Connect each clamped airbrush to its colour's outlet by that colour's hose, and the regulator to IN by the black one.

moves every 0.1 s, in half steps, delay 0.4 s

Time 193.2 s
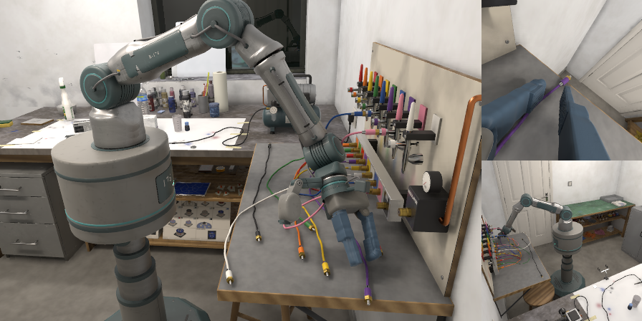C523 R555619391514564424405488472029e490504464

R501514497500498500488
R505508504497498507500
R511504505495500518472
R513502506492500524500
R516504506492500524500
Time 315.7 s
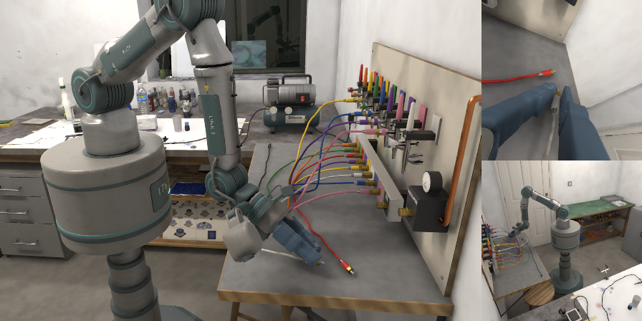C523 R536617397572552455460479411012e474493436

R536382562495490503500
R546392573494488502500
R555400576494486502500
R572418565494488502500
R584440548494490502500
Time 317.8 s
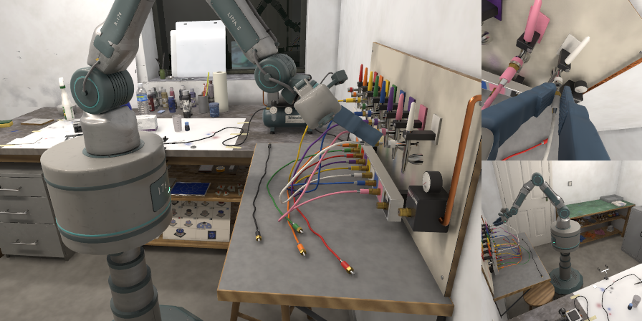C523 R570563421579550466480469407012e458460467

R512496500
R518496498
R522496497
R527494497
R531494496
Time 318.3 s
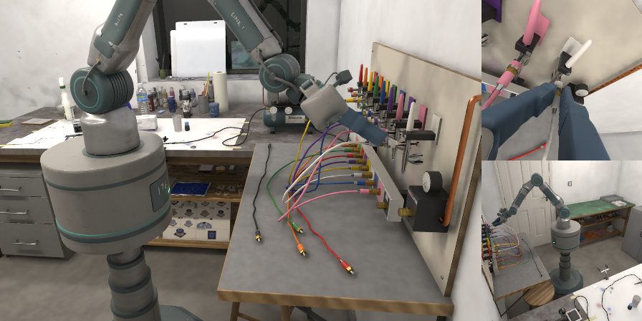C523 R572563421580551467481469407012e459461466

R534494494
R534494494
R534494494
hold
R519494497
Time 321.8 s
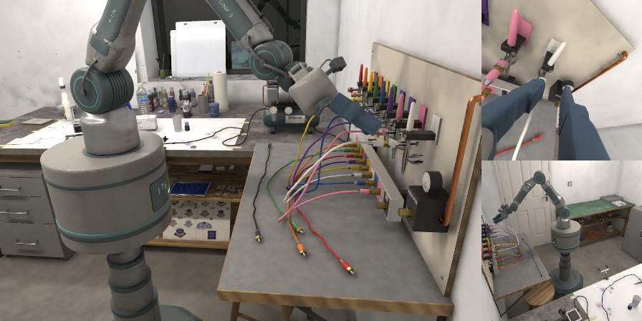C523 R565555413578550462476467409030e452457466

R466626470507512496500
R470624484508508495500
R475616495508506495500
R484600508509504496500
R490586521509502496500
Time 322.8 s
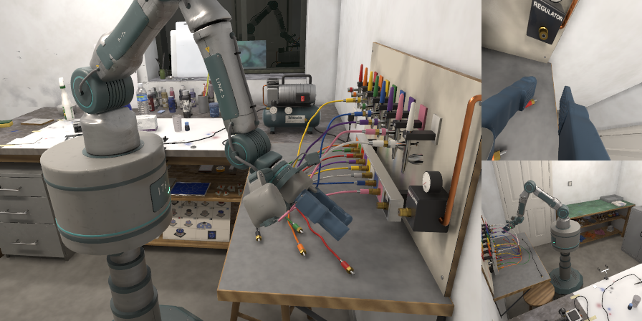C523 R547599390569552450456476414044e469480444

hold
R499496503
hold
R503500501500500500497
R516508495500504500500
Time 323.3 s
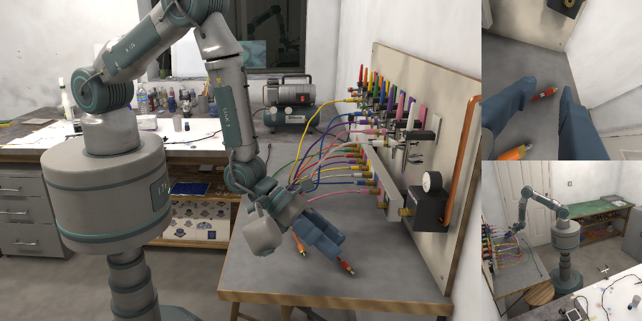C523 R546617397572552454456484412044e476492441

R527518490
R528524489500504500500
R522522490500504500500
R509520496
R501516502499500498494
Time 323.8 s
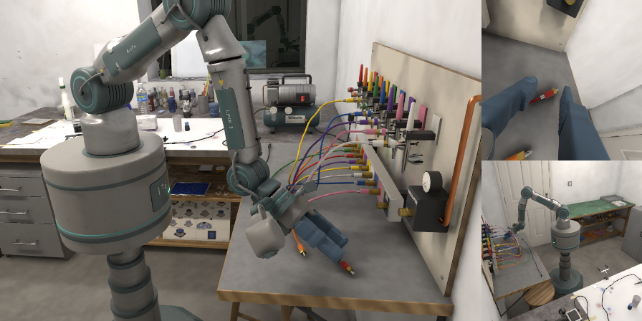C523 R549618396571552453455484412041e477493441

R497510502
R497508502498500501495
R495508503
R492508503499502503495
R492510505
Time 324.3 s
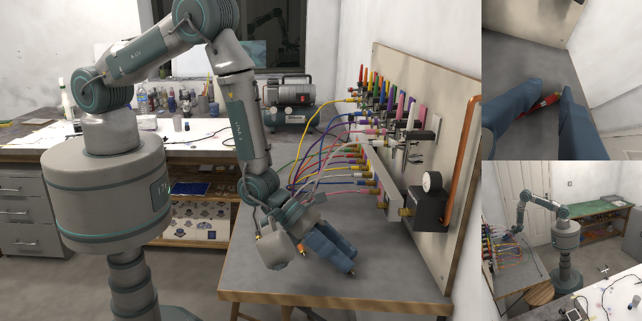C523 R553624395571552452453484413034e481499441

R492508505498500501494
R492510505
R492508505499500503491
R492508505494500506500
R492508505493500507500
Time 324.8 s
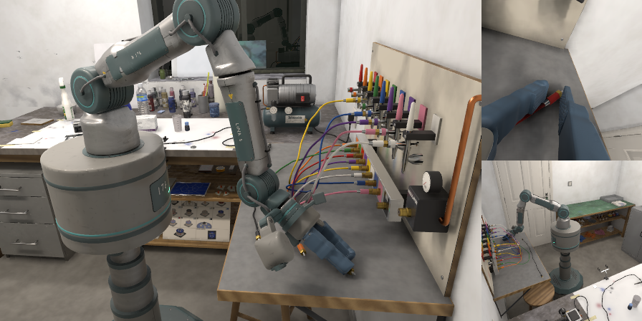C523 R552624395571552452452485413024e481500441

R491508504494500506500
R491506504498500504497
R491508504501500504504
hold
hold
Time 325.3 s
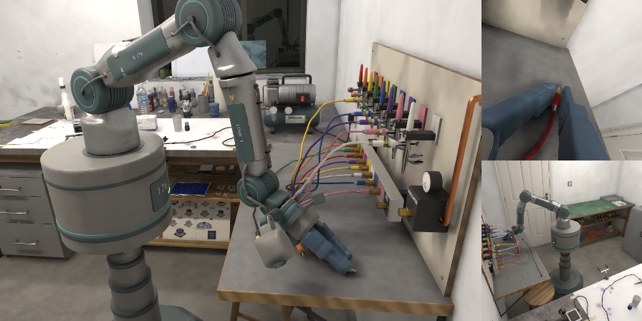C523 R552625396570551450453480414012e482501442

hold
R491502504
R489476498499500503500
R483444492498504504500
R466406489497514502500
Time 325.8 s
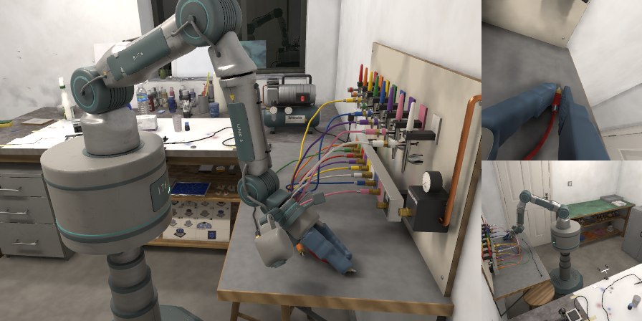C523 R552625396570551450453480414012e482501442

R441396494497522502500
R410408502497532502500
R386426513495540503500
R382434532495544503500
R391436553495542503500
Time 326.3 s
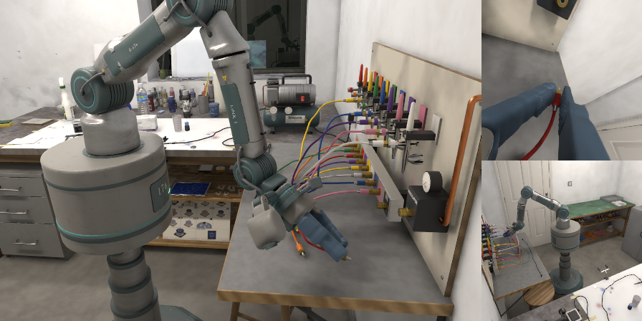C523 R547612394565552445448478418012e478491444

R410436578498540504500
R427436596498536504500
R440436609498532504500
R448440613498528504500
R458442618498520504500
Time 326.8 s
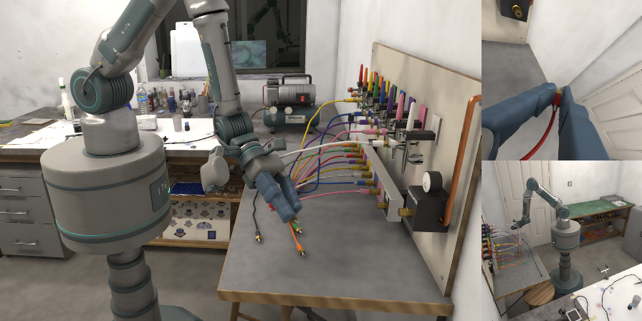C523 R522595399545551427426475437012e468471459

R470446622498512504500
R484450625499502503500
R498454628499494503500
R509458630499486503500
R516460630499482503500
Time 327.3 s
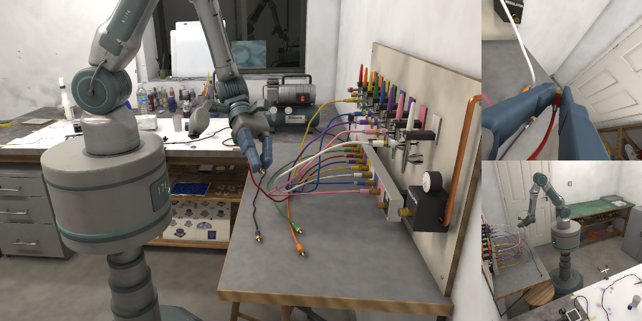C523 R507578430522550416413471460012e459458484

R518462629499480503500
R518462629499478503500
R520464633499476503500
R523466633498476501500
R526472634500474500500
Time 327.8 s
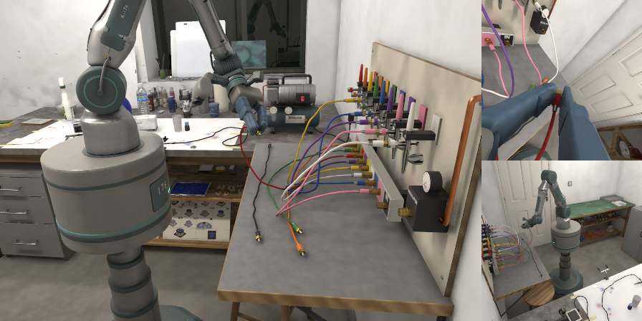C523 R508567463528550418418468453012e447452501

R526476634500470500500
R529480634500468500500
R531484635500466500500
R534490636500464500500
R537492636500462500500
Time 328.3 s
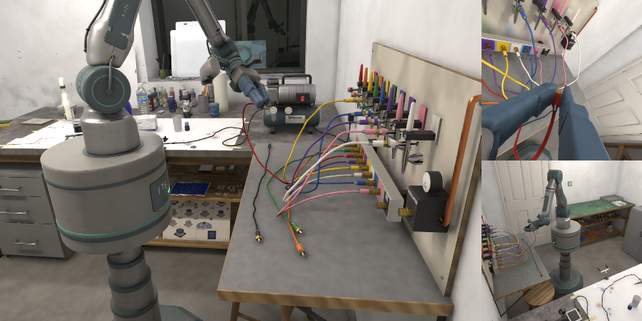C523 R513560497544550425430466437012e439450513

R540492637502460499500
R545494633502460499500
R563498621502464499500
R585504607502466499500
R608510580503472498500
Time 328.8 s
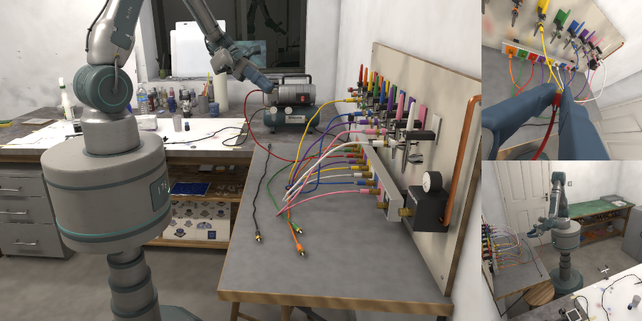C523 R522557532564549441453465419012e437453524

R621516552505478497500
R630518527506484498500
R631518514503488498500
R626516503503490498500
R615512496
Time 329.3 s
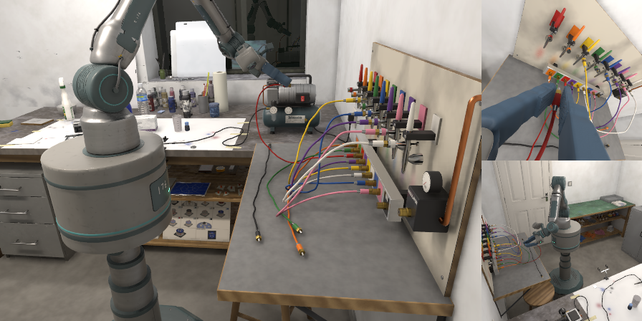C523 R543558559577550461476466409012e443460533

R593506492
R571502492
R552498492501498497500
R541498492
R522498493
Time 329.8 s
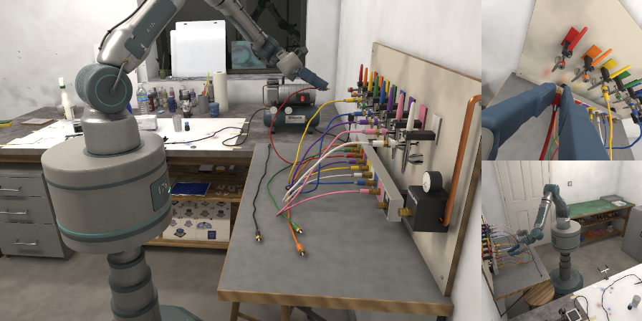C523 R575563561580551468483469407012e460472535

hold
hold
R497496499
hold
R499498498
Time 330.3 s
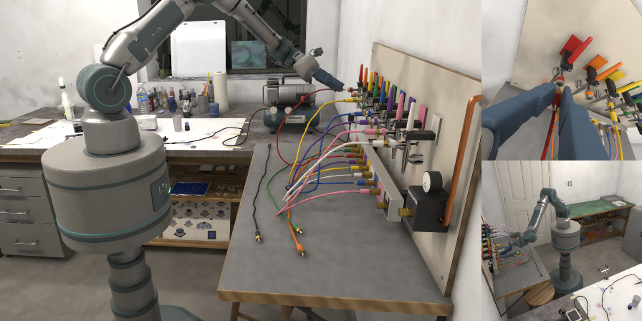C523 R586564560581550469484469406012e468479534

R501498497
R502498496
R507498496
R508498497
R508498497500500500490
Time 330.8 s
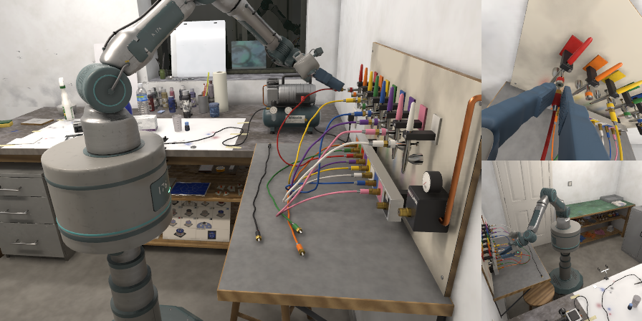C523 R586564560581550469483469406012e468479534

R509496496
R512494497
R517494496
R523494495501500497500
R527496494
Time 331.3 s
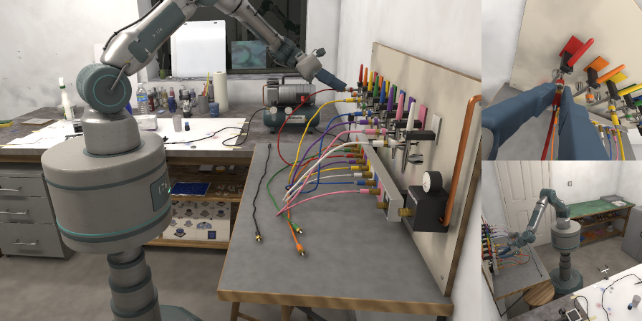C523 R588564560581550469483469406012e469480534

R532496494
R534496494
R536496493
R536496493
hold
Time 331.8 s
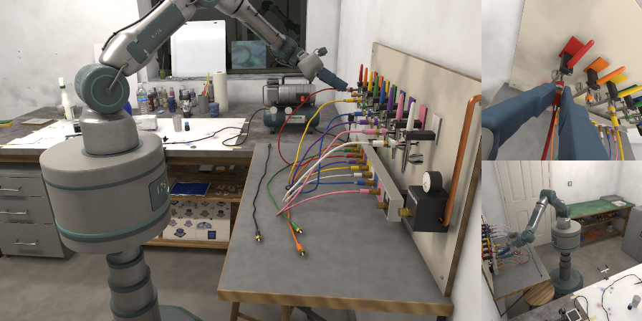C523 R589564560580552469483469407011e470482535

R526496495
R516496495501498494506
R507498496
R498498497501500494500
R498498497
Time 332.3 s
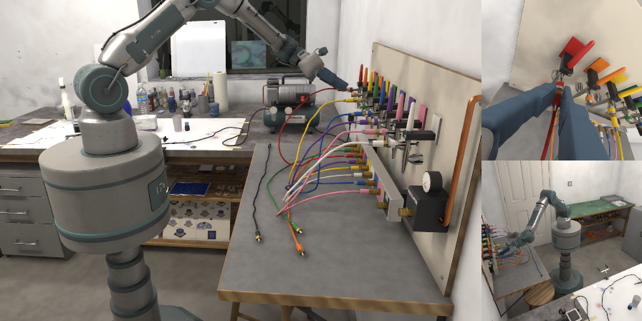C523 R589564560579552468484468407011e471482535

hold
hold
hold
hold
R499496496500500500490
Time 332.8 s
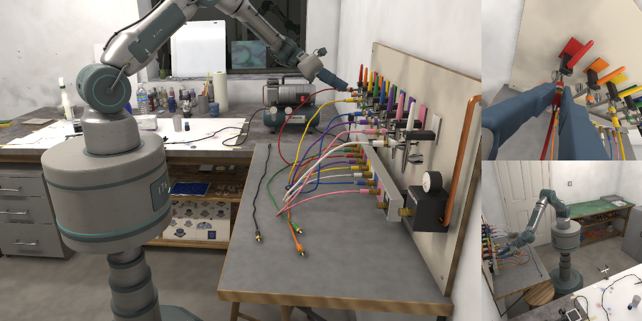C523 R589564560581550469483469406012e470481534

R502496496
R507496496
R513496494
R522496493
R529496493
R533494492
R536494493
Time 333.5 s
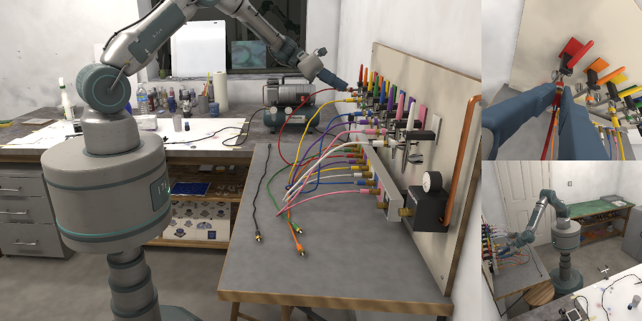C523 R589564560580551469483469406011e470481534

hold
R534496494
R524496493
R514496496500498493506
R502496496
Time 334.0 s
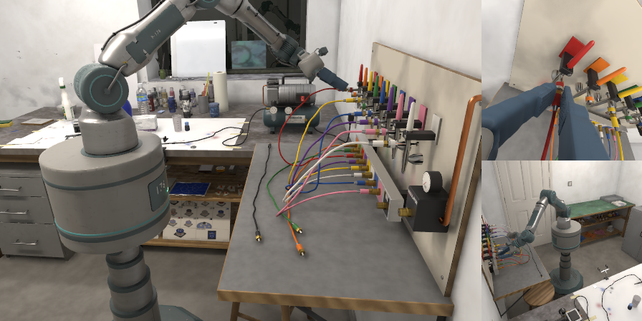C523 R589564560579552468484468407011e471482535

R495498496
R493498497
hold
hold
hold
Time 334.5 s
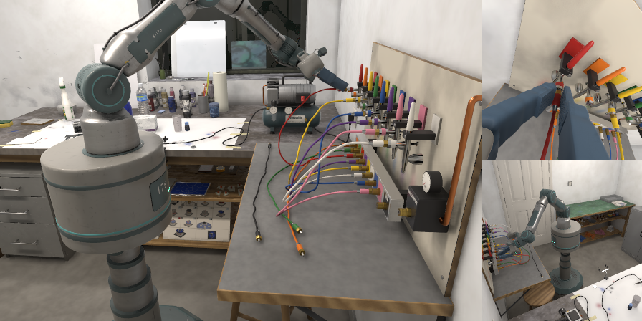C523 R589564560581550469484469406012e470481534

hold
R496496498501502502490
R498496497
R505496497
R511496495
R521496496
R530494495
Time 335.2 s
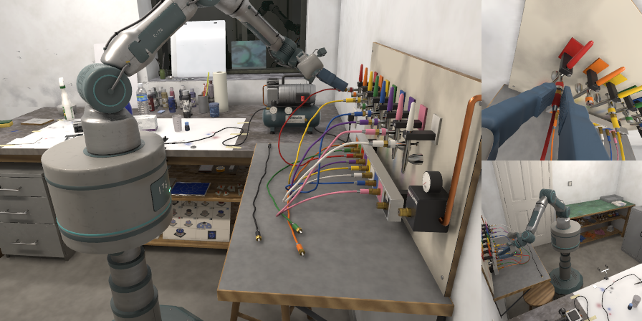C523 R589564560581550469483469406012e470480534

R534494494
R536494493
hold
hold
R526496495
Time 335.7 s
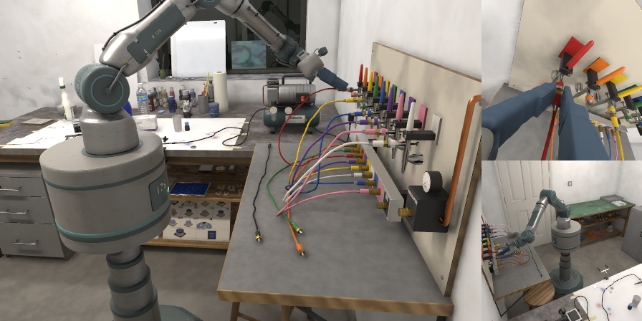C523 R589564560579552468483468407011e471482535

R514496496500498493506
R503496498
R495496496
R493498497501500497500
hold
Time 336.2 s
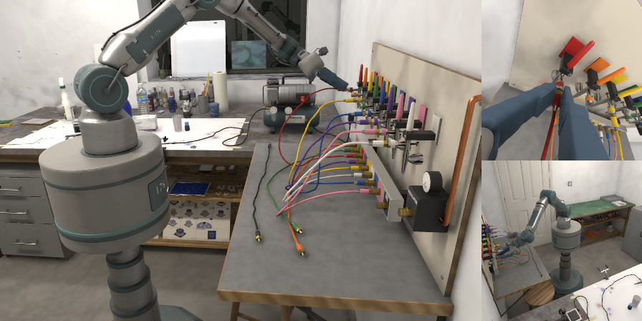C523 R589564560579552468483468407011e471482535

hold
hold
hold
R495496496500500500516
hold
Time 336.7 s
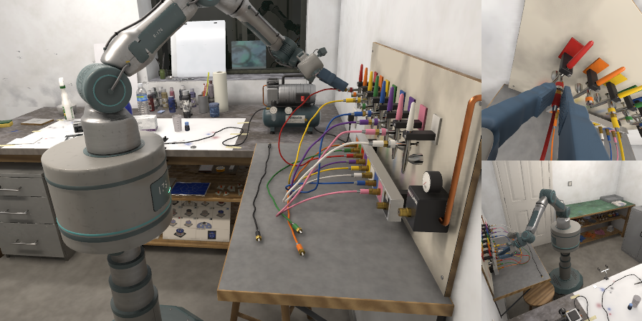C523 R589564560581550469483469406012e470480534

hold
R497496495
hold
R497498492
hold
hold
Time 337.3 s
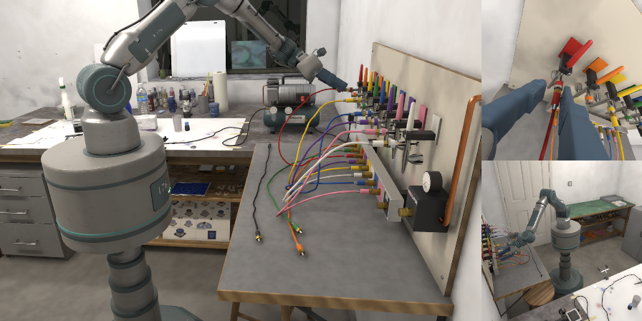C523 R589564559581550469483469406028e469480534

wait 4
R497496495
hold
R497494495
hold
hold
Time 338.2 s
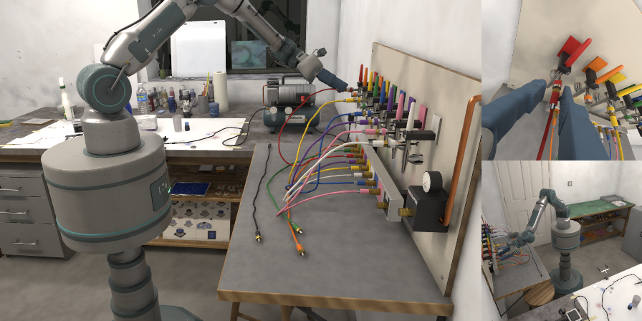C523 R589564559581550469483469406028e469480534

R497498499487500502500
R497496499472500504500
R498496501458500506500
R498494501451500506500
R498496501457500504500
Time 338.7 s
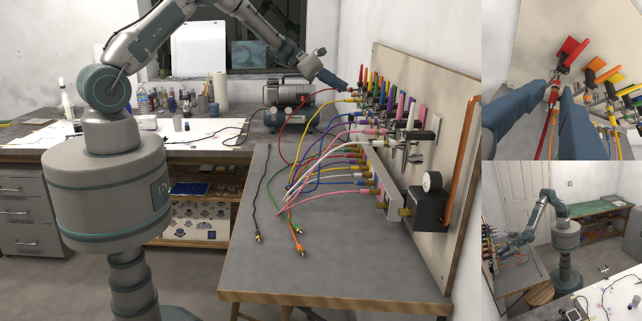C523 R589564558581550469483469406028e469479534

R498496501469500504500
R496496498484500501500
hold
hold
R499496498
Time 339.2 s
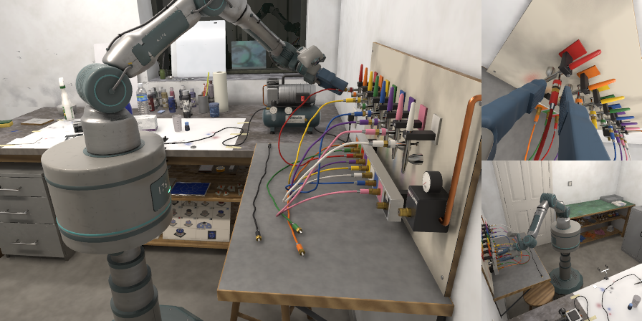C523 R589564559579540454486439422028e472488540

hold
R496496498507502500500
R493496497517504501500
R492494496526506502500
R492494496530508502500
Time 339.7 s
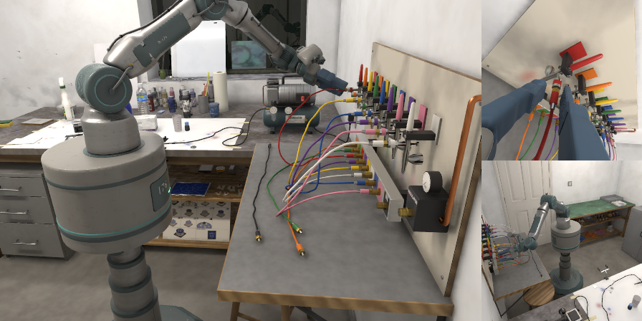C523 R589563559578538451486433427028e472490542

R491494497534508501500
R490496499535506503500
R492494498533506502500
R493498497528504503500
R497506495518502502500
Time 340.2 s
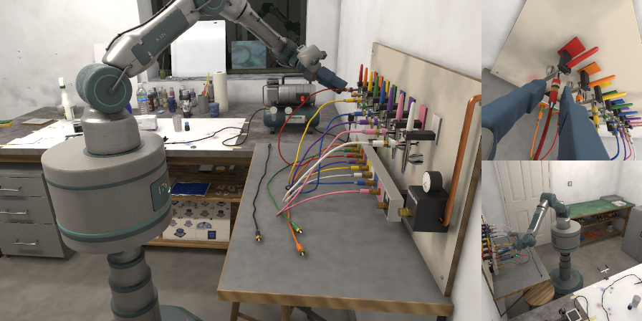C523 R588563559576547455483448417028e471486539

R501512494508500502486
R503510498503494501500
R503504501502488499500
R499498498500490500500
R496496498
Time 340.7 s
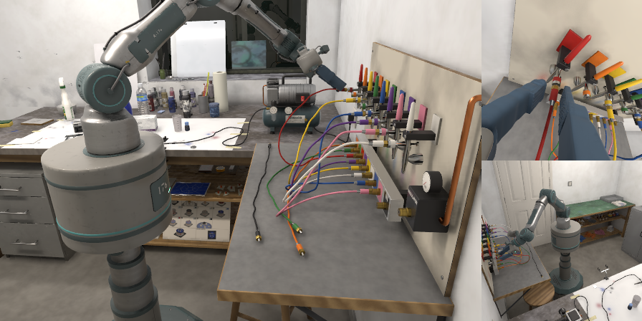C523 R587564558573558465481468407028e470480534

hold
R496496498500500500486
hold
hold
hold
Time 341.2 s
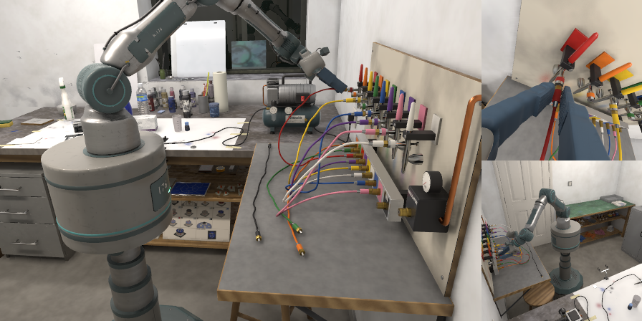C523 R588566559575559469486469406014e470480533

R498496497501500497500
R498496497500500493500
R498498497498498489500
R496498498498498487500
R496498498498498487500
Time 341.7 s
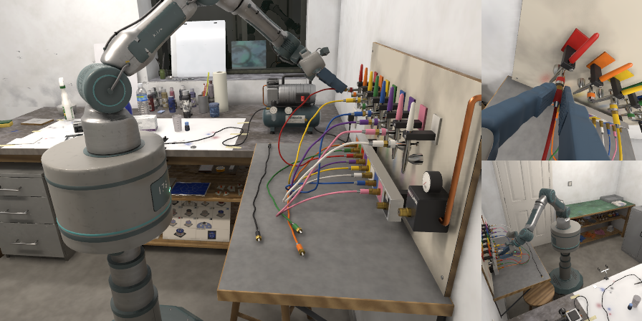C523 R588566559575559470486469406012e470480533

hold
hold
hold
hold
R497496499501502502500
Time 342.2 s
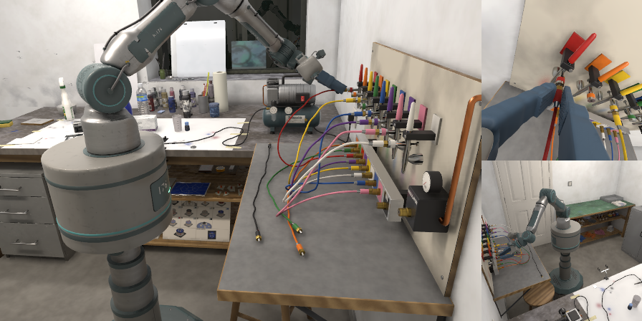C523 R588566559581550470485469406012e469480534

R497496499501504504500
R506496498
R515496497500502500500
R526496495
R534496494
R539496494
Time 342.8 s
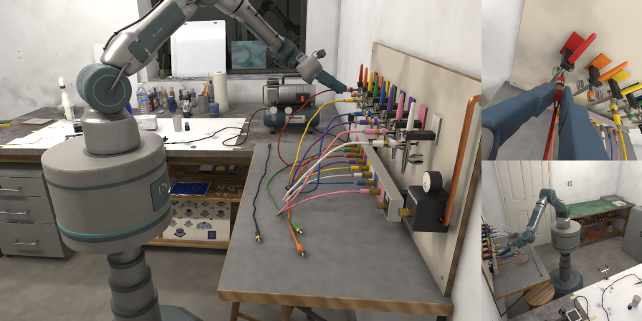C523 R588566559580552469484469406012e469480534

R541496492
R541496492
R532496494
R523496495
R511496495
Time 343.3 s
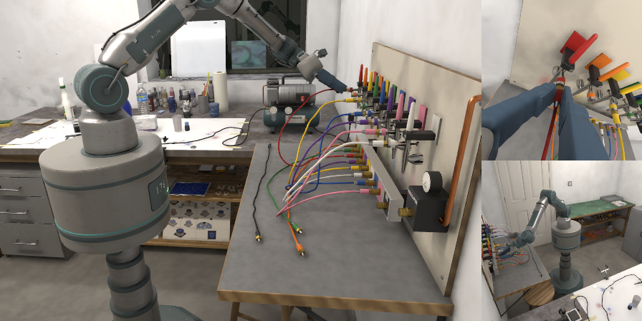C523 R588566559578554468483468407011e471482535

R501496497
R491498497
R491498497
hold
R491496497
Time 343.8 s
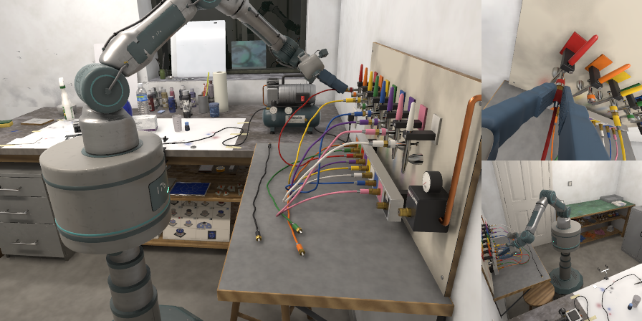C523 R589566559579553468484468407011e471482534

hold
R494496499500500500500
hold
hold
hold
R494496499500500500510
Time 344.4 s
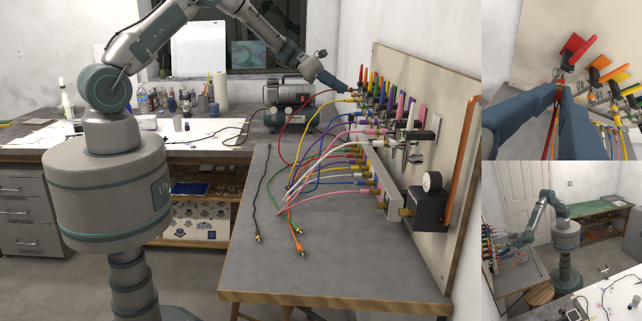C523 R589566559580552469483469406011e470481534

hold
hold
R496496501
R497496499
R487478499
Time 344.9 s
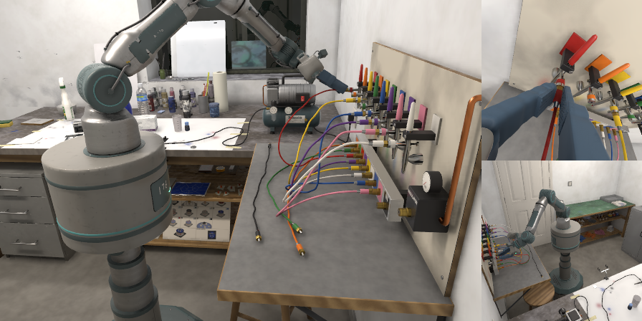C523 R589566559580552469483469406016e470481534

R474456498500500500503
R450446492500506500500
R428454485500512500500
R403466480500520500500
R381474473502528499500
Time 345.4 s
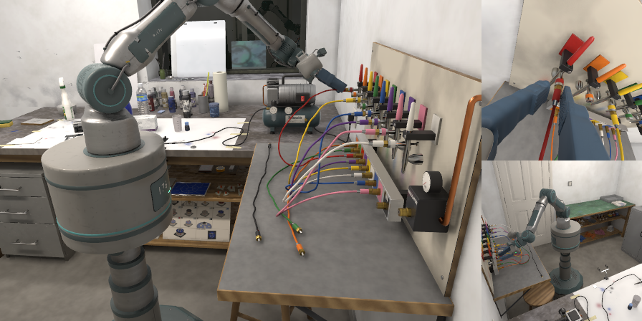C523 R588563559580552469483469406025e469480534

R372490458502534499500
R375504441500536500500
R387522423500536500500
R400536410503536501500
R407546403506536501500
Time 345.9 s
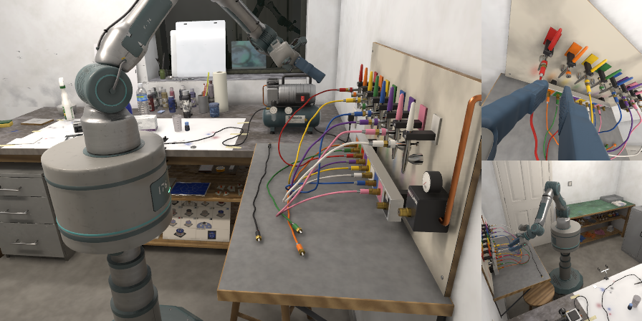C523 R565554555574551457469470410025e457468533

R412550400504534499500
R415552400504534499500
R417556399504534499500
R426562398504534499500
R435568397504530499500
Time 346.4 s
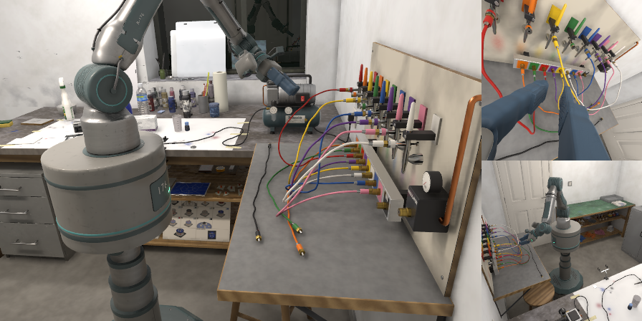C523 R538562534559552439443473422025e449461530

R447576398504528499500
R458582400506524498500
R470586403506520498500
R479590406506518498500
R487592411506516498500
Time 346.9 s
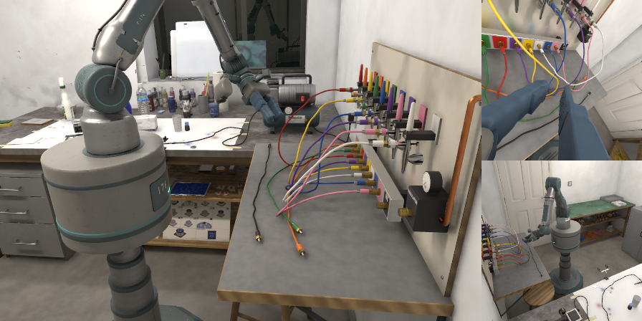C523 R520578509542554427424477439025e452462527

R493590416505514497500
R495578431505510497500
R501568451503506498500
R508556468
R512548478
